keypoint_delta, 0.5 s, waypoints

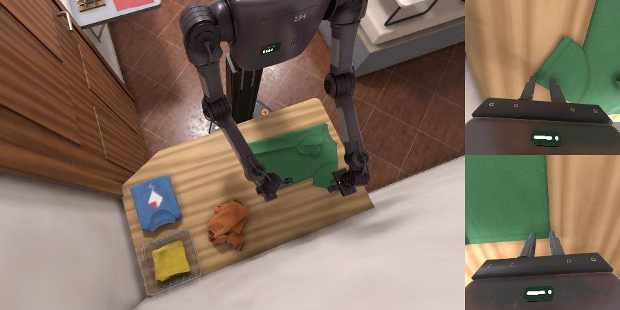R 155 1130 140, 0 100 0, 33 0 -94, 27. L 484 1133 165, 0 100 0, -33 0 94, 28. Base. Camera 1159, 1 96 26, 100 -1 0

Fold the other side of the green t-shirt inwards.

R501516501 L500515503 B500500500
